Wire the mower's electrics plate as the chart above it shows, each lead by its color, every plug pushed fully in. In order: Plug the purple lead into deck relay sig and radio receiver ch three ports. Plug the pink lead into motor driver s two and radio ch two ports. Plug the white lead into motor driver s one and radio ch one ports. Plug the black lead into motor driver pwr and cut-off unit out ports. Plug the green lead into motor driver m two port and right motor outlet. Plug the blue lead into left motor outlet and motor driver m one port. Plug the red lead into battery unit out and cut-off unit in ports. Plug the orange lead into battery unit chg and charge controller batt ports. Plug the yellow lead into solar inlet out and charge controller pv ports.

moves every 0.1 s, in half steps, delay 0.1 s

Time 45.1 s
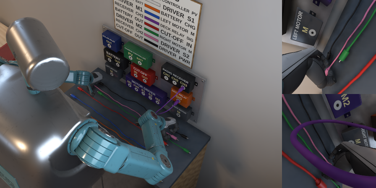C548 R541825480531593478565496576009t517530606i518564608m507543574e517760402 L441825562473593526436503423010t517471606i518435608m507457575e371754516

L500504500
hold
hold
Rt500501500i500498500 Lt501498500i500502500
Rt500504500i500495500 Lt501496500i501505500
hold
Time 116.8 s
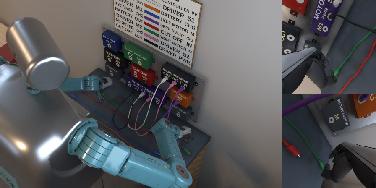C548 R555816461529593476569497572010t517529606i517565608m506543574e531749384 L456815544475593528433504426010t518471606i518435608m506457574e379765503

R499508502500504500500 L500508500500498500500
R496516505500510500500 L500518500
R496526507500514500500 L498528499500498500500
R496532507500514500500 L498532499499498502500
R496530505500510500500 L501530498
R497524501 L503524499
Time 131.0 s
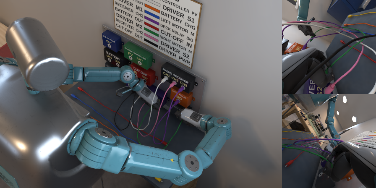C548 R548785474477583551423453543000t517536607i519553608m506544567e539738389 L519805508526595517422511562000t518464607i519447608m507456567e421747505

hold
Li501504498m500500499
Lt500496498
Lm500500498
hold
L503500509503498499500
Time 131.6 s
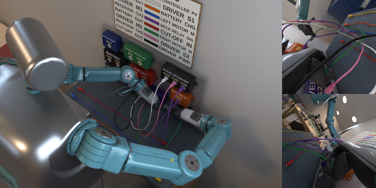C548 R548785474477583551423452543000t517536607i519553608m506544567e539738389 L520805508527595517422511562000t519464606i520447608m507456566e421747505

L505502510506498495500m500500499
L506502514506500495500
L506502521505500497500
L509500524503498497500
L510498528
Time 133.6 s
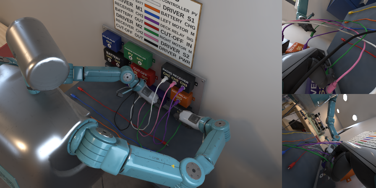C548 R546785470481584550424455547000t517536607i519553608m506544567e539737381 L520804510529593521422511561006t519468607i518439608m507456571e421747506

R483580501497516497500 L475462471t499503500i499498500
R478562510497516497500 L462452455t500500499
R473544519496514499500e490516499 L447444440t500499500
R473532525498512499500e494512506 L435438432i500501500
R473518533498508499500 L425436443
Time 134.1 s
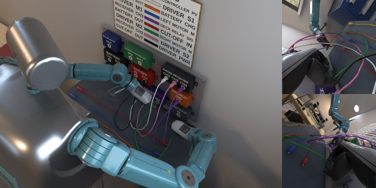C548 R541802472489586550431457558000t517536607i519553608m506544567e535744378 L511792498530593522422511561011t517471606i517435608m507456574e410748512

R472512535 L421438465499502502500
R477506539500502500500 L422446503
R486504538 L431454535
R496502534 L463470558501494504500
R504502528 L498484568502486507500
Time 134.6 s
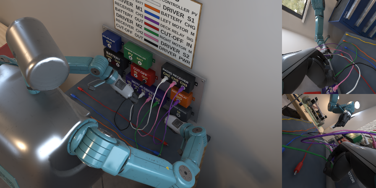C548 R536805481491586550433458561000t517536607i519553608m506544567e533747384 L492777497529593522422510561010t517471606i518435608m507456574e394747520

R512502523 L528490578503476509500
R514502517 L540488581505472512500
R511502512 L529482576505472512500
R506502508 L514478563503478509500
R503500505 L503484537503486505500
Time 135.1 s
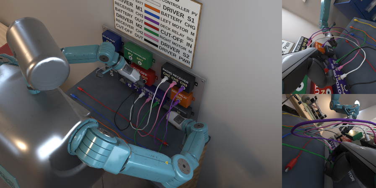C548 R538805486491586549433458561000t517536607i519553608m506544567e532747391 L497774518514595529410500543010t517471606i518435608m507456574e399741523

R501500503 L500492515
R502500501 L499498504
R502500501
hold
hold
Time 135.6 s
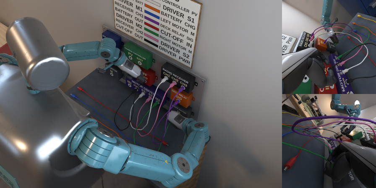C548 R539805487491586549433458561000t517536607i519553608m506544567e532748392 L497772521512594531408499539010t517471606i518435608m507456574e400739524

L500500500
hold
hold
R502498501500502500500
R505498504499502502500
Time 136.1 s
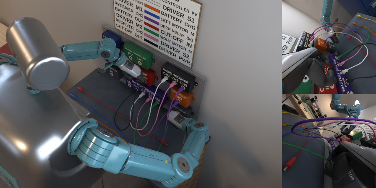C548 R539805487491586550433458561000t517536607i519553608m506544567e532748392 L497772521512594531408499539010t517471606i518435608m507456574e400739524

R507496504497502501500
R508496507497504501500
R508498507
R508498507
R508498507
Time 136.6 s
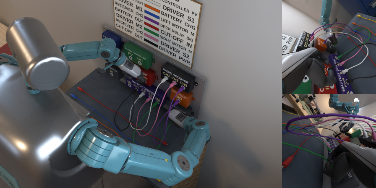C548 R540805488491587549435458563000t517536607i519553608m506544567e532747394 L497772521512594531408499539010t517471606i518435608m507456574e400739524

R508500509
R508500509
R508500509
Ri500497498
Ri501496498
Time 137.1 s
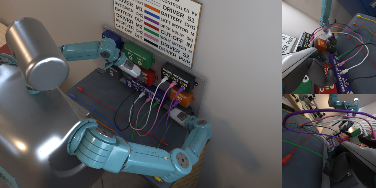C548 R542805490491587548435458563000t518536606i519554608m506544567e532747397 L497772521512594531408499539010t517471606i518435608m507456574e400739524

Rt500504498m500500499
Ri501495498
Rm500500498
R505500506503502499500
R506500506503502497500m500500498
R510500509504504495500
R513500512506504495500
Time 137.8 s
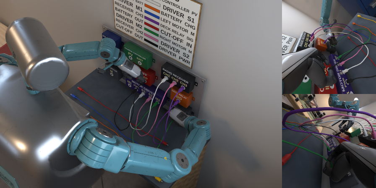C548 R542805490492587549435458563000t518536606i519553608m506544565e531747397 L497772521512594531408499539010t517471606i518435608m507456574e400739524

R517500514
R521498515
R524496518
R521498515
hold
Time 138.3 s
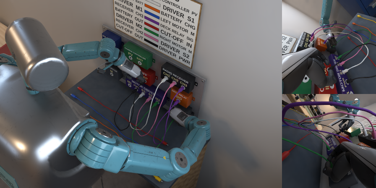C548 R543805491493586551434457562000t519536606i519553608m506544564e531748398 L497772521512594531408499539010t517471606i518435608m507456574e400739524

R519498512
R514498510
R508498507
R506498506
R506498506
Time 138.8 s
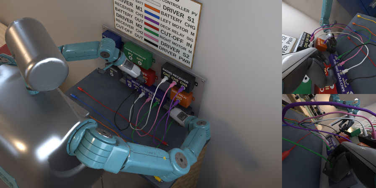C548 R543805491494585552435457563000t519536606i519553608m506544564e531748398 L497772521512594531408499539010t517471606i518435608m507456574e400739524

hold
R506498506
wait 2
Ri500498498m500500501 L486508506497492497500
Rt499500500i499503499m500500504 L467516511494482492500
R505496506t499495502i498510500m500499507 L440530519489470488500
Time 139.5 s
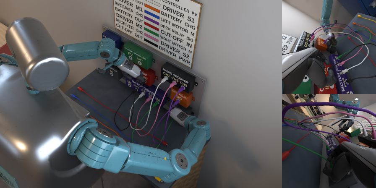C548 R543805491494585552435457563000t518536606i519553608m506544564e531748397 L496772521512595530407500537010t517471606i518435608m507456574e399739524

R503490503t499493501i498511500m500500505 L417540525485460487500
R499480497t499493501i498511501e512488481 L406544527485454487500
R493474487t498494500m500500502 L406544527486452490500
R497472470t499497499i500501500m500500502 L418538523489458495500
R505476451498502499500t500500499m500500504 L434532517492468498500
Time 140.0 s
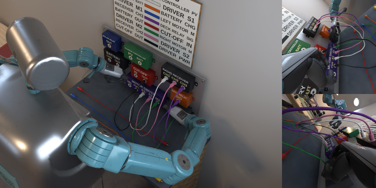C548 R542802490495585552435458563011t518529607i517565608m506544571e533746393 L474782527513596524401513501010t517471606i518435608m507456574e373748520

R520492435492510500500m500500504 L443528514496472501500
R531512426484516499500t500502500m500500502 L445526514497472503500
R531528426476524497500 L445526516497472503500
R526536429470532495500e516458442 L445526516497472503500
R517532432467538492500e522444450 L443528514498472506500
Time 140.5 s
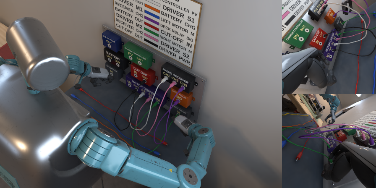C548 R548802473502591542443467575010t517529606i518565608m506543575e536741376 L458790531507597522405513472010t517471606i518435608m507456574e359751515

R510524434466538489500e521438458 L445526514500472506500
R503512444471534491500 L452524512502476507500
R497502455478530491500 L459520512502480507500
R492496460480528492500 L461518511502480507500
R484488464482532490500 L459520510502480507500
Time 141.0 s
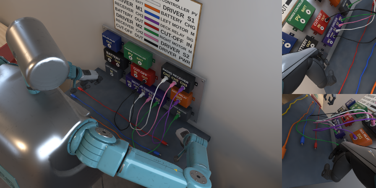C548 R551807456519597513468494595010t517529606i518565608m506543575e541727366 L444796534497598522413508451010t517471606i518435608m507456574e351751510

R481480467485536489500 L457520512504478508500
R476472470490542486500 L452522512506476508500
R471464472492546485500 L448524513507474511500
R467464477498550485500 L448526513507474511500
R467468484505550485500 L452528512507476511500
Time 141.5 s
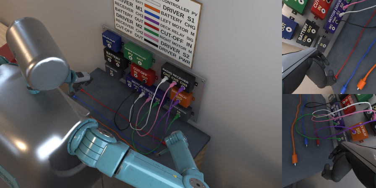C548 R545801446530595492502507600010t517529606i518565608m506543575e539726359 L431802537485596524425505434010t517471606i518435608m507456574e346752506

R470484489508546488500 L459530510508480509500
R476506495511542491500 L469530507506484508500e499508491
R482538503510532495500 L482530505505488506500e504508495
R490568514505518497500 L491530503503494503500
R487576521503508499500 L496526501
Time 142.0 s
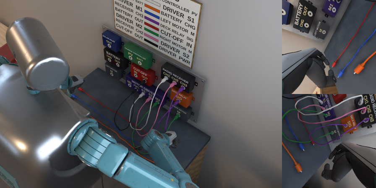C548 R538800444535593487541498591010t517529606i518565608m506543575e536735361 L420810540474593526438504422010t517471606i518435608m507456574e345755503

R477562528 L498522499
R470540530 L500516500
R468522530 L500510500
R476512522 L500506500
R488508513
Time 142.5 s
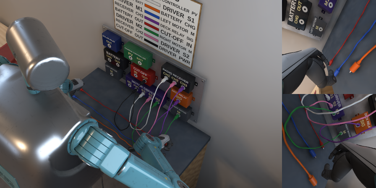C548 R532814451535593486544497590010t517529606i518565608m506543575e530748370 L420815540473593526438504422010t517471606i518435608m507456574e346756501

R494506505 L500502500
hold
R500502500
hold
hold
R500502500
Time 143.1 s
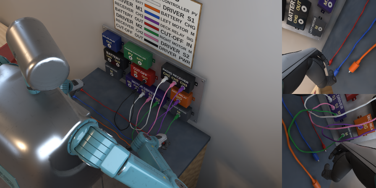C548 R530816452535593487544497590010t517529606i518565608m506543575e529750371 L420815540473593526438504422010t517471606i518435608m507456574e346756501

R498510499500502500500 L502504501500498500500
R498522499498506499500 L502510501
R494532500498506499500 L500518500
R488534505501506498500 L501524498499498502500
R480522511 L501526498
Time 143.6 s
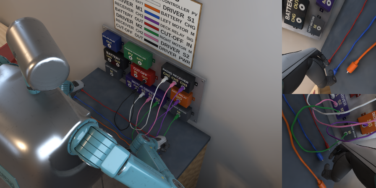C548 R529821452535593485547497588010t517529606i518565608m506543575e527752373 L420818540473593526439504421010t517471606i518435608m507456574e347757501

R472510516500502500500 L502522501
R467506519 L500520500
R467504519 L500518500
R472504516 L500514500
R477504512 L500508500
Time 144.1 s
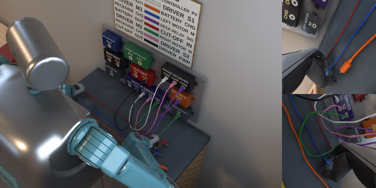C548 R522823457535592484548497587010t517529606i518565608m506543575e522758378 L420824540472593525439503420010t517471606i518435608m507456574e349759499

R487506507 L500506500
R497508503 L500506500
R500508500
R500506500 L500504500
Lt501500500
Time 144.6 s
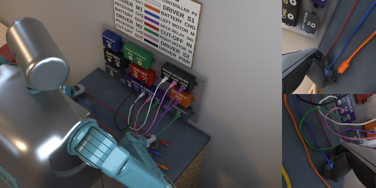C548 R520825458535592484548497587010t517530606i518565608m506543575e520760380 L420825540472593525439503421010t517471606i518435608m507456574e349760498

hold
hold
Rt501504500i501495500 Lt501495500i501505500
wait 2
Rt500503500i500496500 Li500504501
Ri500496501 Li500504501
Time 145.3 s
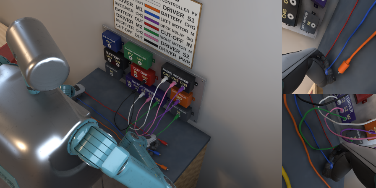C548 R520825458535593484548497587004t517533606i519560607m506543575e520760380 L420825540472593525439503421004t517467606i518440607m507456574e349760498

Ri500496501 Lt500498501i500504501
Rt500502501i500496501 Lt500498500i501505500
Rt500503500i500495500 Lt500497500i501505500
Lt500497500i500505500
Rt500501500i500498500 Lt500501500i499500500
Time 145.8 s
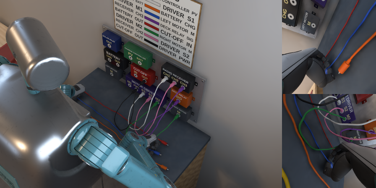C548 R520825458535593485548496587000t517536606i519555608m506543574e520760380 L420825540472593525439504421000t518464606i519446607m507456574e349760498

Rt501501499i501498499m500500499 Lt500498499i500502499m500500499
Rt501502498i501497498m500500497 Lt501497498i501503498m500500497
R499502497t501503498 L498500499
R499494497i500497499m500500497 L499494497m500500497
R501482498m500500497 L498484499t500498499m500500497
